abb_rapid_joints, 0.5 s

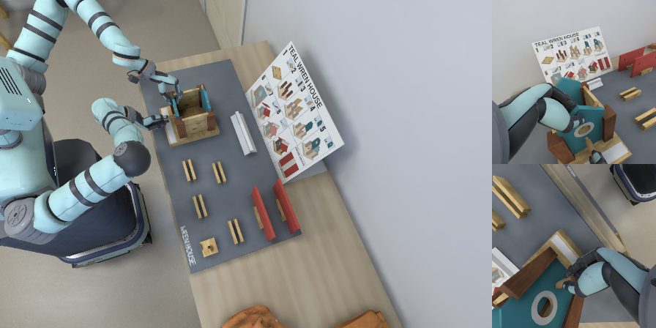R joints 125 22 -97 112 -157 103 91, 497 66 84, 100 4 -6, -6 -1 -100, 4, tips 13 29 104, 20 45 105, 4 46 106. L joints 125 74 -97 120 -118 48 -94, 543 73 167, 1 -54 -84, -100 -1 -1, 3, tips 14 -31 104, 17 -46 105, 6 -47 105. Torso joints 144. Base. Camera 514 -531 1044, 20 33 -92, 94 -33 9
T_ROB_R: MoveAbsJ [125.3,21.5,-96.9,112.4,-156.5,103.2,90.6], vmax, fine, tool0;
T_ROB_R: g_MoveTo 3.6;
T_ROB_R: Set_thumb [12.7,29.3,104.1];
T_ROB_R: Set_index [20.2,45.1,105.2];
T_ROB_R: Set_middle [4.2,45.9,105.6];
T_ROB_L: MoveAbsJ [125.4,73.9,-96.8,119.7,-117.5,47.8,-94.3], vmax, fine, tool0;
T_ROB_L: g_MoveTo 2.6;
T_ROB_L: Set_thumb [13.9,-31.3,103.7];
T_ROB_L: Set_index [17.3,-46.3,104.9];
T_ROB_L: Set_middle [5.6,-46.6,105.1];
Set_torso [143.9];
Set_base [0.0,0.0,0.0];

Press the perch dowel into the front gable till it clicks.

T_ROB_R: MoveAbsJ [127.1,21.6,-100.0,110.2,-153.2,97.4,93.0], vmax, fine, tool0;
T_ROB_R: g_MoveTo 0.0;
T_ROB_R: Set_thumb [13.7,46.3,97.7];
T_ROB_R: Set_index [18.6,37.8,102.3];
T_ROB_R: Set_middle [4.1,36.3,100.3];
T_ROB_L: MoveAbsJ [124.2,73.3,-97.3,119.7,-118.8,47.2,-93.3], vmax, fine, tool0;
T_ROB_L: g_MoveTo 0.0;
T_ROB_L: Set_thumb [15.0,-50.3,95.4];
T_ROB_L: Set_index [16.7,-33.3,98.9];
T_ROB_L: Set_middle [4.1,-38.4,101.0];
Set_torso [145.7];
Set_base [0.0,0.1,0.0];
